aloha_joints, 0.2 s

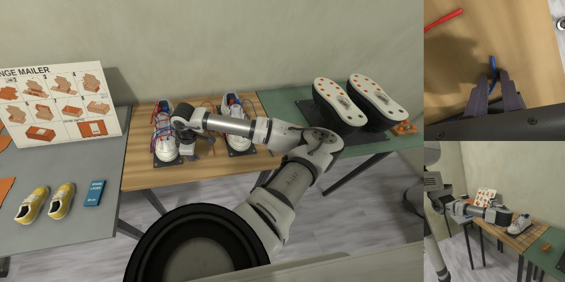R joints 62 82 -99 126 -102 88 166, 624 7 14, 1 -1 -100, -98 21 -1, 18. Torso joints 616. Base. Head -9 54. Camera 242 -12 619, 59 -10 -80, -16 -99 0
[1.088, 1.431, -1.728, 2.195, -1.787, 1.537, 2.905, 0.17, 0.616, 0.000, 0.000, 0.000, -0.164, 0.934]

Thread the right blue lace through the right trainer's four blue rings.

[1.091, 1.420, -1.738, 2.192, -1.800, 1.537, 2.971, 0.00, 0.616, 0.000, 0.000, 0.000, -0.164, 0.934]
